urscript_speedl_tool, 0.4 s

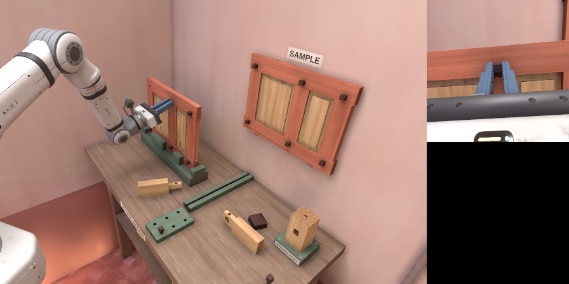R -150 435 986, 74 -30 60, 63 0 -78, 13. Base. Camera 1503, 3 52 85, 100 -5 0

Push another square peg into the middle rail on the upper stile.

speedl(in_tool([0.010, -0.005, -0.032, -0.01, -0.01, -0.01]), a=5)
rq_move(190)
set_base([0.000, 0.000, 0.000])
